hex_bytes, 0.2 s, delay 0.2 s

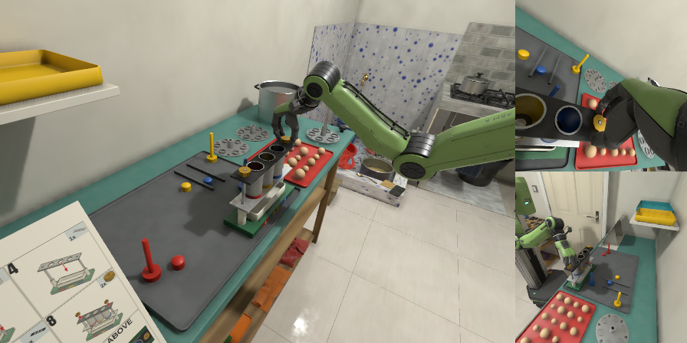R 111 349 730, 13 99 10, -59 0 81, 35, tips 15 22 124, 24 72 125, 6 73 125, -10 40 66. Base. Camera 545, 4 55 84, 100 -7 0

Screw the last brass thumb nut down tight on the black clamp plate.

800800800800800800B337F88348008007BB8008007CC800800800800800800800
